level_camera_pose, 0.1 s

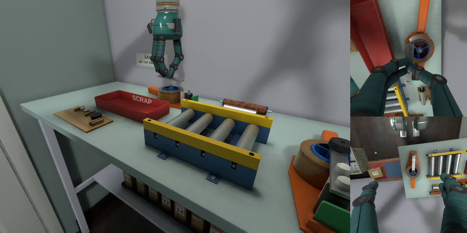R 218 -78 138, 0 100 -1, -79 0 61, 126, tips 0 -75 146, 12 74 147, -12 74 147. L -18 88 494, 0 100 -1, 75 1 67, 0, tips 0 8 145, 12 -9 147, -12 -9 147. Base. Camera 190, 0 42 91, 100 0 0
R555481285500600499421500561126t500500500i500500500m500500500 L495522374500600499575501567000t500500500i500500500m500500500 B500500500

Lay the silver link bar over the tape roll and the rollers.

L502525376501600500576500565000t500488494i500510496m500510496
